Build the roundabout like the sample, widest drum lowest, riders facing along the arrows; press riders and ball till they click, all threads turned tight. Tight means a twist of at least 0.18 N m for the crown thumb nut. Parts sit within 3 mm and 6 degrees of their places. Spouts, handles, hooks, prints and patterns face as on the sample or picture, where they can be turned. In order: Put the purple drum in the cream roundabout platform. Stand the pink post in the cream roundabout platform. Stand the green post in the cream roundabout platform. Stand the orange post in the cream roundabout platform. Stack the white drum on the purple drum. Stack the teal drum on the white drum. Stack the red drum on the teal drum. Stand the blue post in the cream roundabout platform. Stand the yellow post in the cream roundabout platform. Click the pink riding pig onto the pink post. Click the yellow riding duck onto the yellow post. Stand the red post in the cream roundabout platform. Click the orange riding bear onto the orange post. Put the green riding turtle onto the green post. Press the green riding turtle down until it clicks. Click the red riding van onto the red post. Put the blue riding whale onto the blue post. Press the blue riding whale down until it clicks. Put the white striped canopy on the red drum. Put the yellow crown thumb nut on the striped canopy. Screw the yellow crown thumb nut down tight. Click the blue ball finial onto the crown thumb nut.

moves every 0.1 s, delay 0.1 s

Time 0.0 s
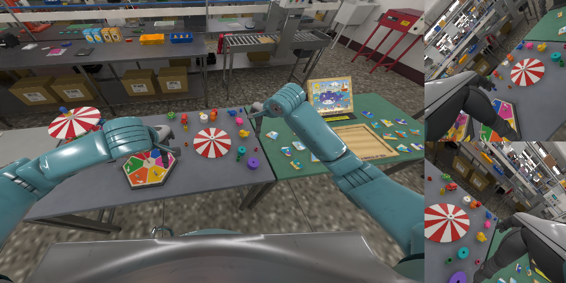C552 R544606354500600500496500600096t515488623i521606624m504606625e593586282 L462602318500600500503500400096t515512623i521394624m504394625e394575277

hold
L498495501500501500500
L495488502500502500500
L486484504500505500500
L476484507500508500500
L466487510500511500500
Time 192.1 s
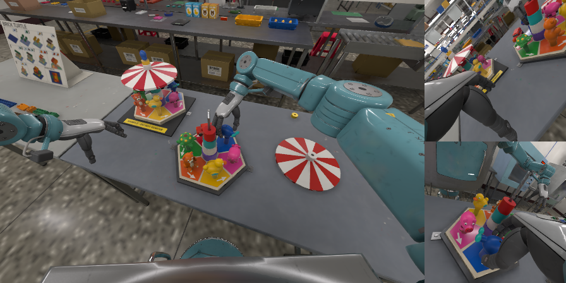C552 R514599338511597479414498449049t515516624i521580625m504579625e566546305 L414595317500600500453500412096t515512623i521394624m504394625e365545234

hold
Rt500514498i499491499m501494499
R500501500t500505500i500497500m500498500
Rt500499500i500501500m500501500
R501500500t500499500i500501500
R501499500t500499500i500502500m500502500
R500497500500499500500t500498500i500502500m500502500
R499495500499494500500t500497500i500503500m500504500
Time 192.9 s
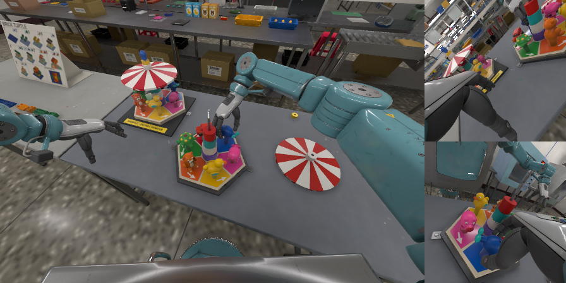C552 R514599338511597479414499449053t515513624i521582625m504581625e567547305 L414595317500600500453500412096t515512623i521394624m504394625e365545234

R499493500499489499500
R499493500499487498500t500498500i500501500m500502500
R499495500500487497500
R499497500500491498500t500499500
hold
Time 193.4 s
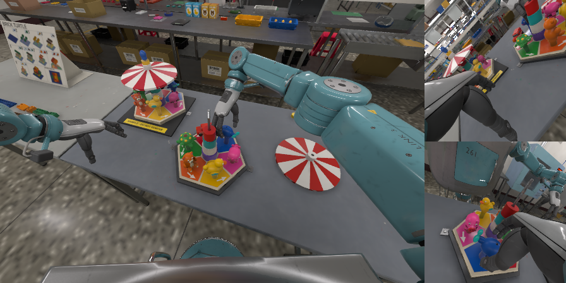C552 R514596338517597481426500433059t515510624i521584625m504584625e556545305 L414595317500600500453500412096t515512623i521394624m504394625e365545234

hold
hold
Rt500506500i500494500m500494500
R500501500t500512500i500489500m500489500
R501502500t500512500i500488500m500488500
R501504500t500511500i500488500m500488500
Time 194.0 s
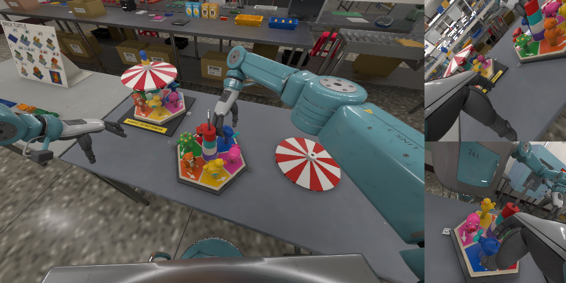C552 R514596338518597481427500432049t515515624i521579625m504579626e554544305 L414595317500600500453500412096t515512623i521394624m504394625e365545234

R501506500t500503500i500496500m500499499
R501508500t500504499i500498499m500498499
R502510501
R501512501
R501513501
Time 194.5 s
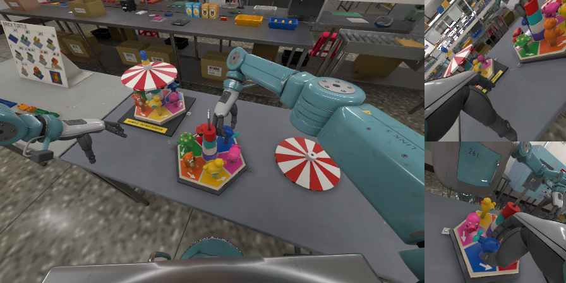C552 R514597338517597481427500432040t515520624i521573625m504576625e554545305 L414595317500600500453500412096t515512623i521394624m504394625e365545234

R502514500
R502515500
R502516501
R502518501
R503519500
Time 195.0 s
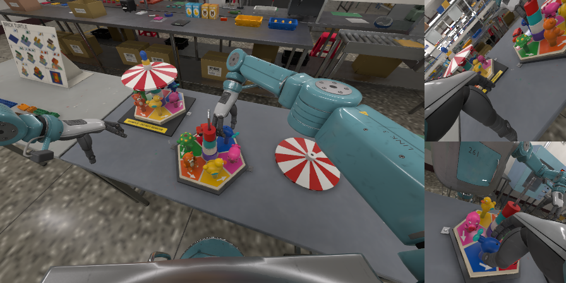C552 R514598338517597481427500432041t516519624i522573625m504577625e553545306 L414595317500600500453500412096t515512623i521394624m504394625e365545234

R503520500
R500501502500500500500
L500501502
hold
Rt499504500
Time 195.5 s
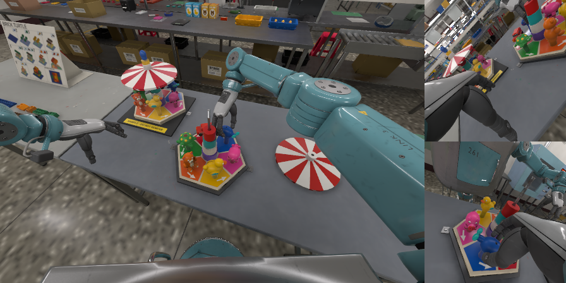C552 R514597338517597481427500432041t517519624i522575625m504577626e552545305 L414595317500600500453500412096t515512623i521394624m504394625e365545234

Ri499496500m501496499
hold
R501501500t499503500i500497500m500497500
R503492500500502500500t500501500i500499500m500499500
R508483499501503501500t500499500i500501500m500501500
R520478495502506502500t500497500i500503500m500503500
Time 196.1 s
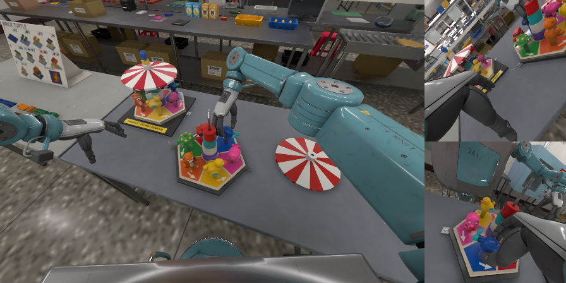C552 R514596338517597481426500433040t516520624i521574625m504576626e554545305 L414595317500600500453500412096t515512623i521394624m504394625e365545234

R533479491503509503500t500492500i500508500m500507500e565492496
R545488488503511503500t499493500e573495487
R552498485503512503500e573501479
R554505484503512503500m500501500e568505472
R554507484503512503500e560505468
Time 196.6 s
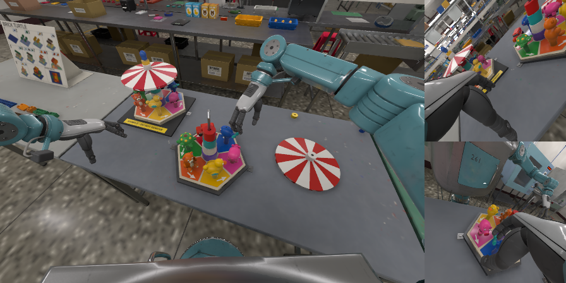C552 R533589333510598485416500446054t516513624i521581625m504582626e588542301 L414595317501600500453500412096t515512623i521394624m504394625e365545234

R554508485504512502500e554504464
R554509485504512502500e548502461
R554509485504512502500e543501458
R554509485504512502500e537500458
R554511485504512501500e532499457
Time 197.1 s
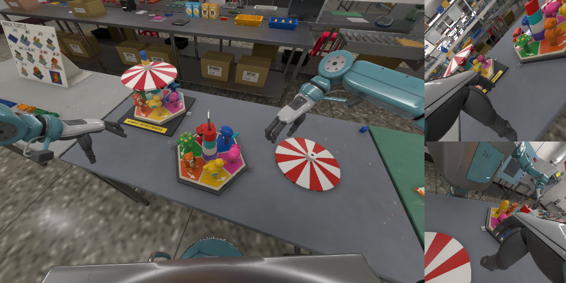C552 R562593325503600491406500467055t515512624i521582625m504583626e617544280 L414595317500600500453500412096t515512623i521394624m504394625e365545234

R552512486504511501500
R545514488504510501500
R536516490504509500500
R524517493502507500500
R513515496501504500500
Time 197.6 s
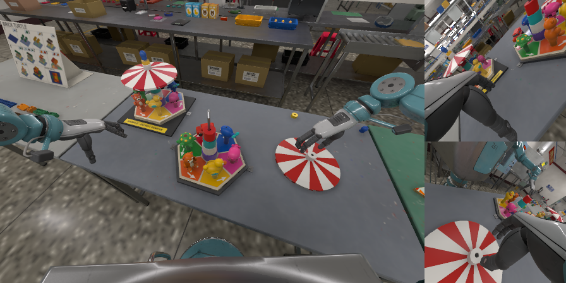C552 R587600319500600499401499486055t515512624i521582625m504583626e630543259 L414595317500600500453500412096t515512623i521394624m504394625e365545234

R505509499501502500500 L500500500
hold
hold
R500501500t500501500i500499500m500499500
R501507499500500499500t500507500i500494500m500493500
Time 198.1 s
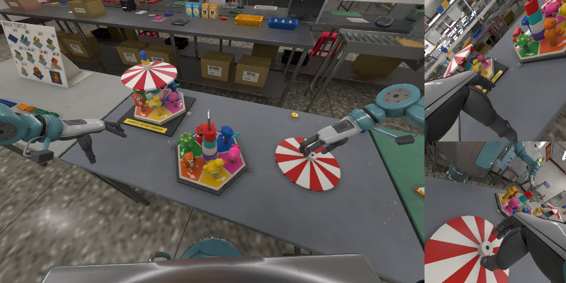C552 R590604318499600501400499490055t515512624i521582625m504583626e631544256 L414595317500600500453500412096t515512623i521394624m504394625e365545234

R501514499t500512500i500488500m500488500
R501514499t500512500i500488500m500487500
R500510499499500500500t500511500i500488500m500487500
R500504500t500510500i500488500m500487500
Rt500510500i500490500m500494499
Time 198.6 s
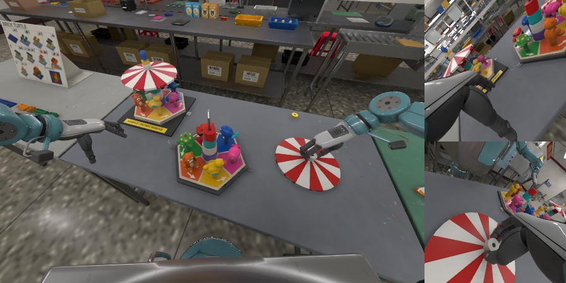C552 R591609317500600500400500490026t515525625i521567626m504567626e631545257 L414595317500600500453500412096t515512623i521394624m504394625e365545234

Rt500503499i499498499m501499499
R500501500t501512496i499495497m501497497
Rt502520493i499490496m501494497
Rt502520493i499489496m500493497
Rt502521494i499487496m500491497
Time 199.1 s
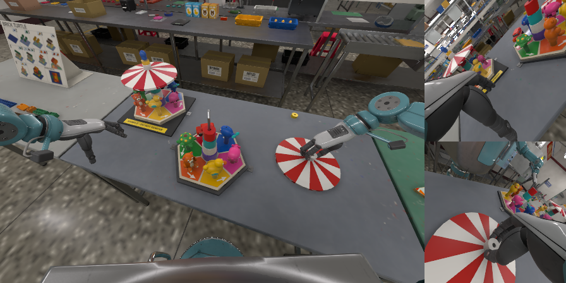C552 R591609317500600500400500490023t516527624i521565625m504566626e630545257 L414595317500600500453500412096t515512623i521394624m504394625e365545234

Ri499486496
R500498500t501516496i499489497m501492498
R498490500500501500500t500514496i500491498m501493498
R494480501500503500500
R486471501500505500500
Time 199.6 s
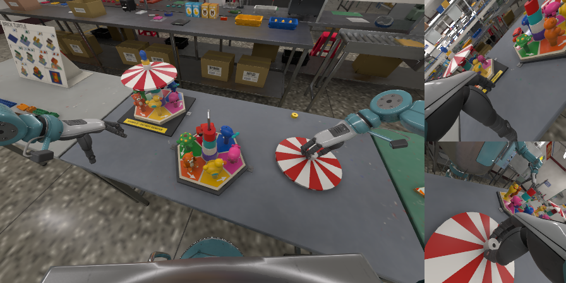C552 R590607317500600500400500492023t516527624i521565625m504565626e631545257 L414595317500600500453500412096t515512623i521394624m504394625e365545234

R479464501500507500500t500516496
R472460501500509500500t501518495i499489497m500492497
R468458501500510500500t501520494i499488496
R465458502500510500500t501521494i499487496m501491497e498489507
R464458502500510500500
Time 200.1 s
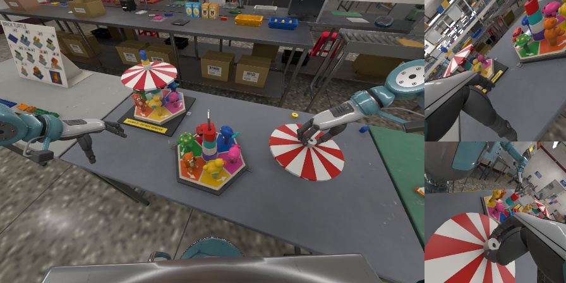C552 R576586318501600500400501507023t516527624i522564625m503565626e631541256 L414595317500600500453500412096t515512623i521394624m504394625e365545234

R464458502500510501500
R464459502500510501500
R464458502500510501500
R464458502500510500500
R462461502500510500500e485482525
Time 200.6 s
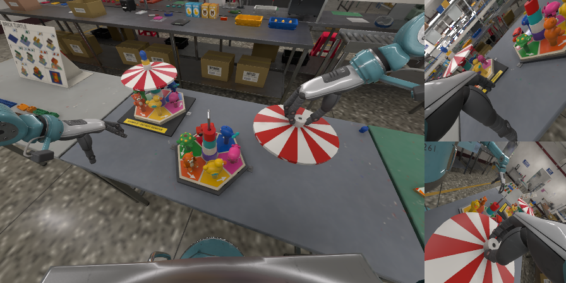C552 R557564319500600500403500525023t516527624i522564625m504565626e628535264 L414595317500600500453500412096t515512623i521394624m504394625e365545234

R459464502500510501500e482480526
R455469502500510501500e478480528
R451476502500510500500e473479530
R448484503500510500500
R447490503500510501500
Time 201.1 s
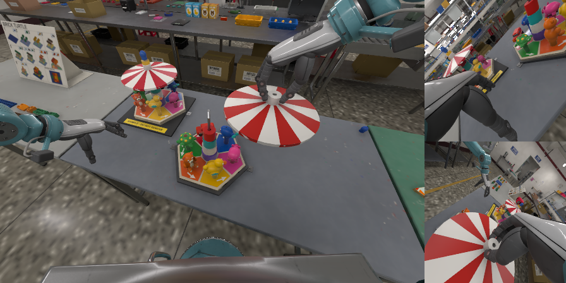C552 R533547320501600500409501542023t516527624i522564625m504565626e616525279 L414595317500600500453500412096t515512623i521394624m504394625e365545234

R446497503500510501500
R447501503500510501500
R451503502500509501500e463485520
R458504502500508500500
R469503501501506500500
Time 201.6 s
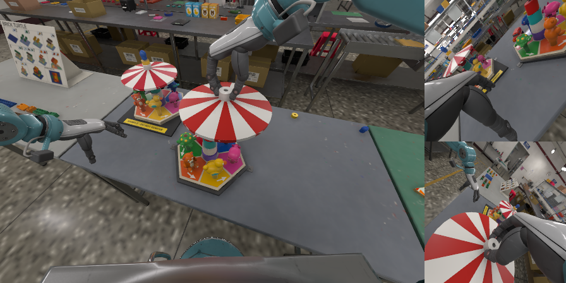C552 R505547322500600499418501558023t516527624i522564625m504565626e596516293 L414595317500600500453500412096t515512623i521394624m504394625e365545234

R479502501501504501500
R490501501500502501500
R497500501
hold
hold
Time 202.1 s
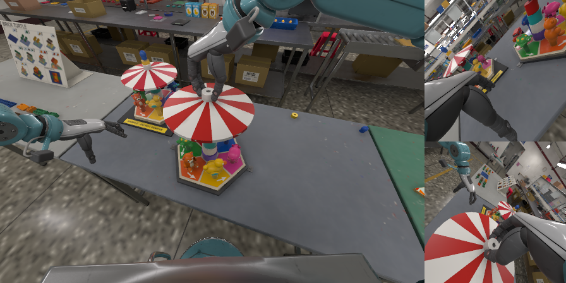C552 R497548322500600500421500562023t516527624i522564625m504565626e587514297 L414595317500600500453500412096t515512623i521394624m504394625e365545234

R500501499501498500500
R500502499502496500500
R500504500502497501500
R500507500
R500513500
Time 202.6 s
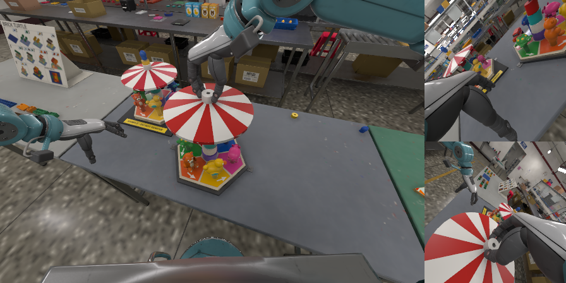C552 R497549322499600502419498559023t516527624i522564625m504565626e588515297 L414595317500600500453500412096t515512623i521394624m504394625e365545234

R500520500t502521494i498488496m500490496
R500527500
R500530500
R500527500e501511502
R500522500e501507501
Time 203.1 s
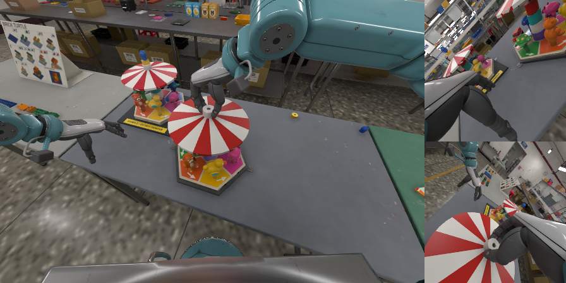C552 R497562322499600502419498559022t516527624i521564625m503565626e589521298 L414595317500600500453500412096t515512623i521394624m504394625e365545234

R500516500
R500511500
hold
hold
hold
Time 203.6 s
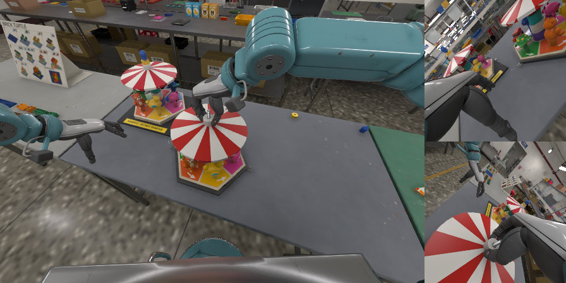C552 R497568322499600502419498559022t517527624i521564625m503565626e590524299 L414595317500600500453500412096t515512623i521394624m504394625e365545234

R500500500500497500500
R500500500500494500500
hold
Rt500520494m501491496
hold
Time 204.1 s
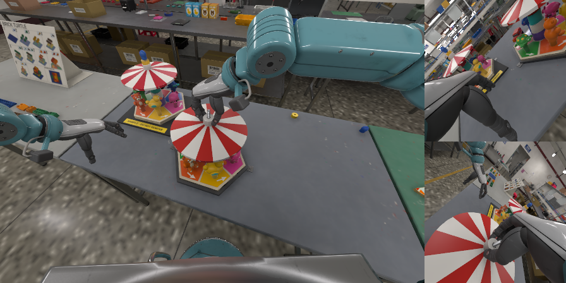C552 R497568322499600502416498555022t517527624i521564625m503565626e590525299 L414595317500600500453500412096t515512623i521394624m504394625e365545234

hold
R500501500t500511497i500494498m500496498
Rt500501500i500500501m499500500
Rt500499500i500501500m500501500
R500500500t500498500i500501500m500501500
R500499500t500498500i500502499m501502500
R501496500t500498500i500503500m500503500
R502487501500501500500t499493500i500509500m500509500
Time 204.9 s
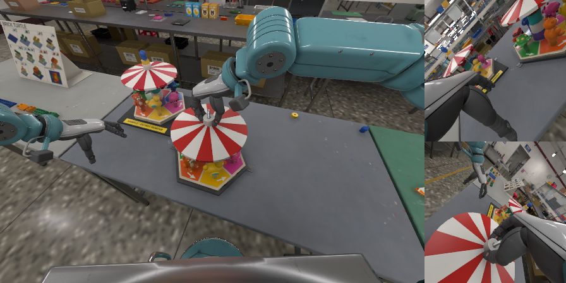C552 R497568322499600502416498555027t517524624i522566626m503567626e590525299 L414595317500600500453500412096t515512623i521394624m504394625e365545234

R504480505500502500500t499488500i500513500m500513500
R513481515500505500500t499490500
R523489526500508499500m501506499
R531502535500510500500
R534514539500510500500e517510493
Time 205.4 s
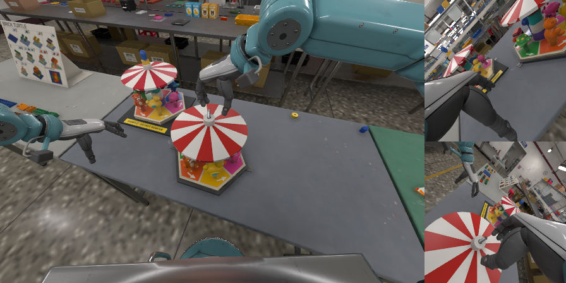C552 R503561328500600502420499560052t515513625i522580625m504580626e593522297 L414595317500600500453500412096t515512623i521394624m504394625e365545234

R536521538500510500500e516511493
R537524535500511500500e515512493
R540525532500511500500
R542525530500511500500
R543524527500511500500
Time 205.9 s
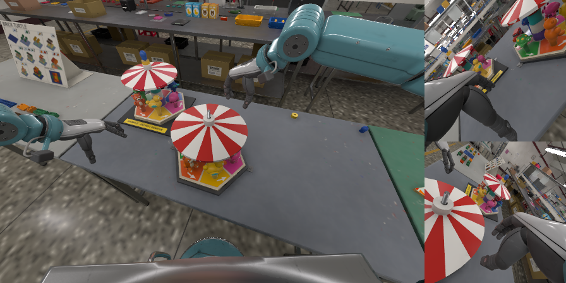C552 R522571348500600501434499575053t515513625i522580625m504581625e602529293 L414595317500600500453500412096t515512623i521394624m504394625e365545234

R545524524500511499500
R546525521500511500500
R547525519500510500500e515509488
R548524519500510500500e513507489
R548523519500511500500
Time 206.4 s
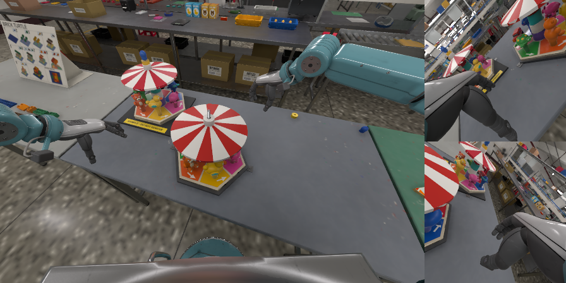C552 R547585361500600501450499587053t515513625i522580625m504581625e610536287 L414595317500600500453500412096t515512623i521394624m504394625e365545234

R547524518500511500500
R547525518500511500500
R548525519500511500500
R548524519500511499500
R547524519500511499500e496508503
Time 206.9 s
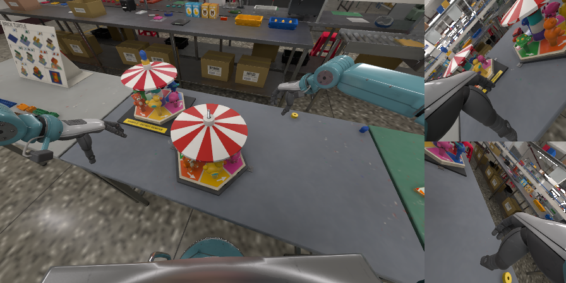C552 R573598371499600500469500595053t515513625i522580625m504581625e613541284 L414595317500600500453500412096t515512623i521394624m504394625e365545234

R546524518500510500500e494508505
R543522517501509500500
R538519515501509500500
R528514511500507500500
R518510507500504499500
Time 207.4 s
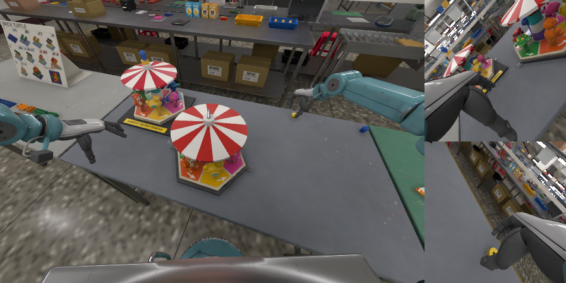C552 R597610380499600500487500599053t515513625i522580625m504581625e610547286 L414595317500600500453500412096t515512623i521394624m504394625e365545234

R509505504
hold
R501500500500501500500
hold
R500500500500500500500
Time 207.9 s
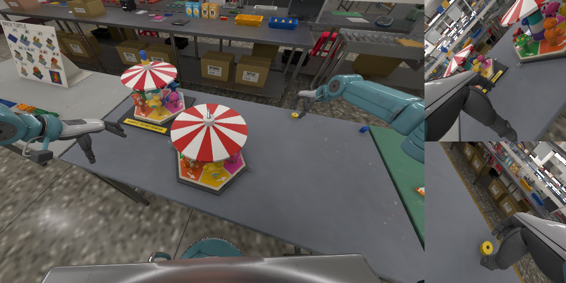C552 R602613382500600500491500600053t515513625i522580625m504581625e607549288 L414595317500600500453500412096t515512623i521394624m504394625e365545234

hold
hold
R500506500t500505500i500497500m500498500
R500512499t500510500i500492500m500492500
R500512499t500513500i500488500m500488500
R500508500t500512500i500488500m500488500
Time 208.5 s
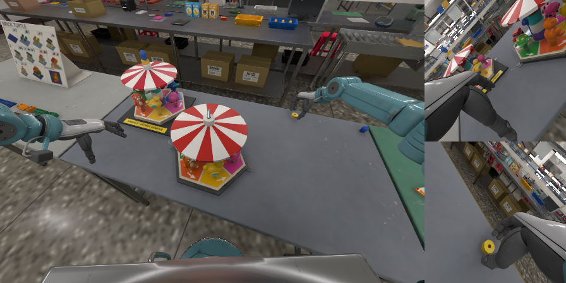C552 R602615382500600500491500600046t515517625i522577625m504578625e607550288 L414595317500600500453500412096t515512623i521394624m504394625e365545234

Rt500511500i500488500m500488500
Rt500510500i500488500m500488500
Rt500502499i499498499m500501500
R500501500t501510496i499495497m500502498
Rt502518494i499492496m500500498
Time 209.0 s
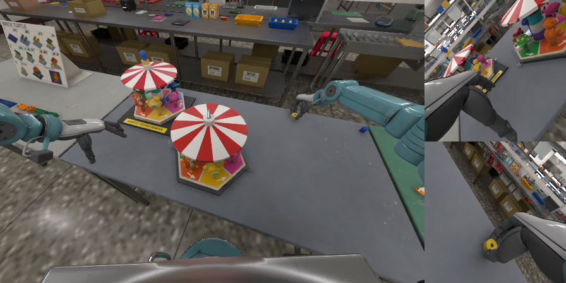C552 R602617382500600500491500600023t515526626i522565627m504564626e606551288 L414595317500600500453500412096t515512623i521394624m504394625e365545234

Ri499489496m500497498
Rt502516495i499487496m500495498
hold
R499498500m500495499
R496490498500499500500
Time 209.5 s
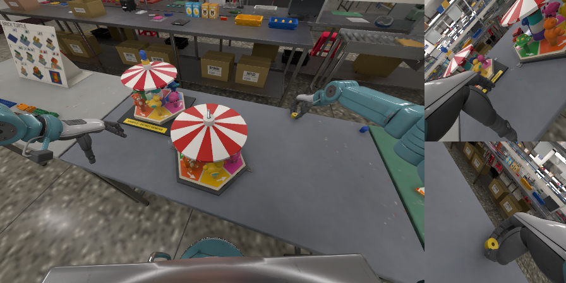C552 R602617382500600500491500600022t515529624i521566625m504565624e606551288 L414595317500600500453500412096t515512623i521394624m504394625e365545234

R492481495500497500500
R483475489500494500500
R472473484500491500500
R464473480500489500500e515482488
R459473477500488500500
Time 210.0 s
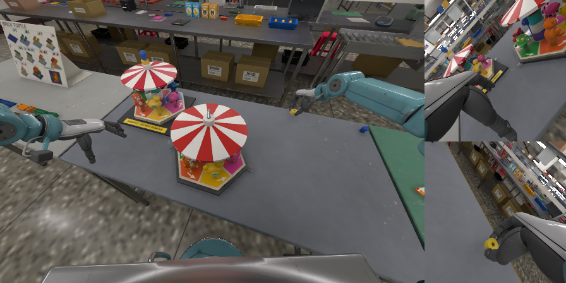C552 R594607377500600500482500598022t516529624i521566625m503565625e612546284 L414595317500600500453500412096t515512623i521394624m504394625e365545234

R457473475500487500500
R456474475499487501500
R456474476499488501500
R455474475499488500500
R456474475500487500500e500488500
